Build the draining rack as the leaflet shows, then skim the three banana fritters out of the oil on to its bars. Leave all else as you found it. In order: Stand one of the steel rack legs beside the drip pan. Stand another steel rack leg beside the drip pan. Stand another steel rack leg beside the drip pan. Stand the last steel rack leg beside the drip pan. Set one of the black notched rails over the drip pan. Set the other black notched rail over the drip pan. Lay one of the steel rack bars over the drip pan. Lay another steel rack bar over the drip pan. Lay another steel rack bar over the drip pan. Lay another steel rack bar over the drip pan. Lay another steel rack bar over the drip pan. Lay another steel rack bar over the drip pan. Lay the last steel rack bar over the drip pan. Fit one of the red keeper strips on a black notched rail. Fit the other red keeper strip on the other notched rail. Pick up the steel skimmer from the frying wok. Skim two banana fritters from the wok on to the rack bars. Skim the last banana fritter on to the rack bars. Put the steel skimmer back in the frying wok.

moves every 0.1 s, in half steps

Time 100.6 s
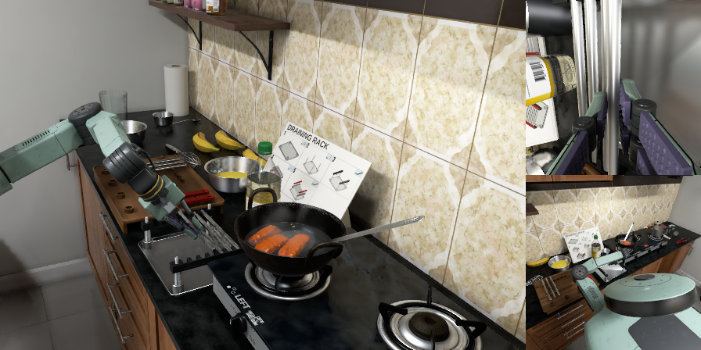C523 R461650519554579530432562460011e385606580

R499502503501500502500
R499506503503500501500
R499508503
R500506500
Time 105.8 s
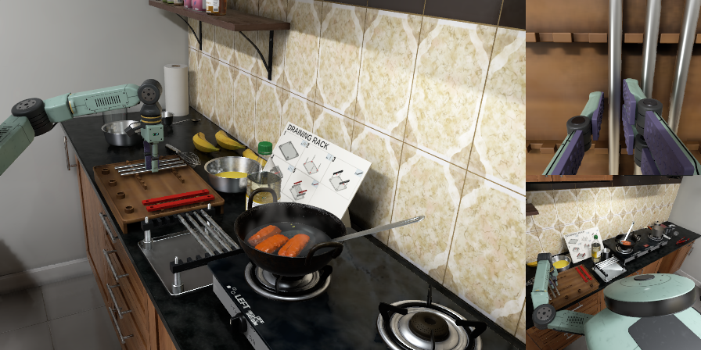C523 R414657632499600500453500588018e327615618

hold
R500500500
R500498500499500498488
hold
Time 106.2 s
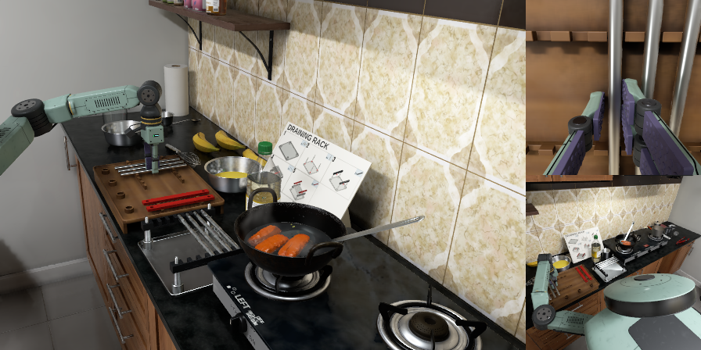C523 R414658632500600500453500588014e327615618

R500500500500500500500
hold
hold
hold
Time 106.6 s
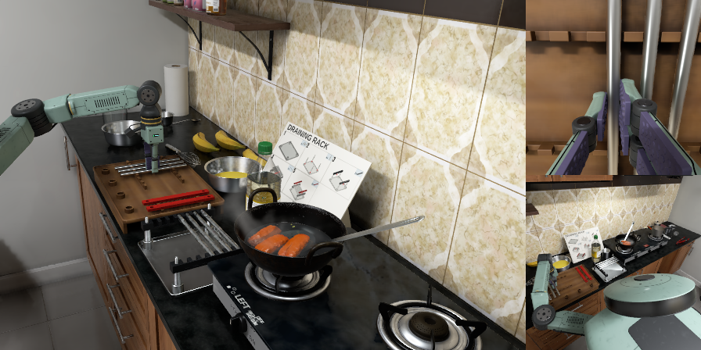C523 R414658632500600500453500588011e327615618

hold
hold
R500472500
R502444495499496498500
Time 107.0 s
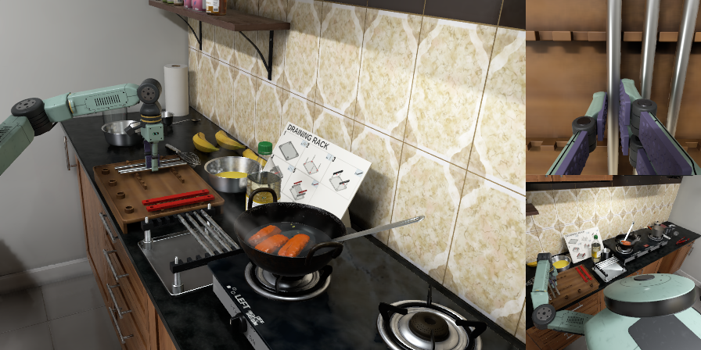C523 R414654632500600500453501588011e327615618

R508422476495480493500
R517422450491462488500
R531446415491454482500
R543480384492452480500
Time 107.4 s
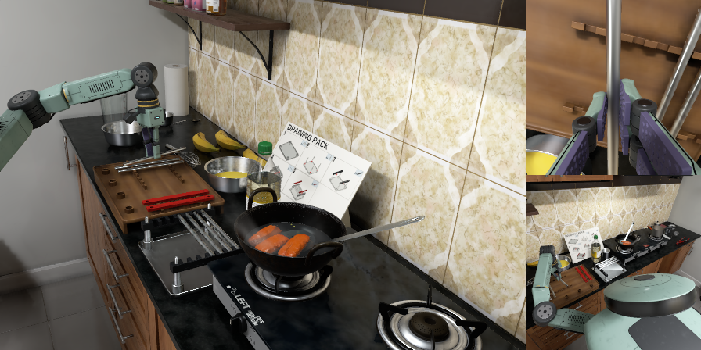C523 R419641619511599496432510573011e327608616

R547500368494452479500
R549502363493452477500e497480493
R549502361493452477500e514496497
R547502363493452477500e531502497
